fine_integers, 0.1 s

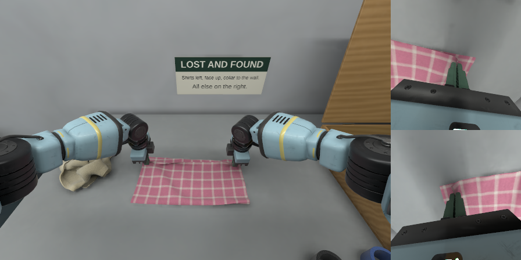R 621 -159 36, 16 0 -99, -99 -2 -16, 2. L 632 199 35, 15 0 -99, 99 1 15, 2. Base. Head 0 40. Camera 152 0 604, 77 0 -64, 0 -100 0
62137,-15895,3633,-21537,21187,-1696,174,63162,19939,3519,21292,21532,1666,206,0,0,0,7,6984

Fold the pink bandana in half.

62736,-15795,3133,-21536,21181,-1698,4,64061,19940,2919,21297,21522,1670,123,10,-1,1,7,7011
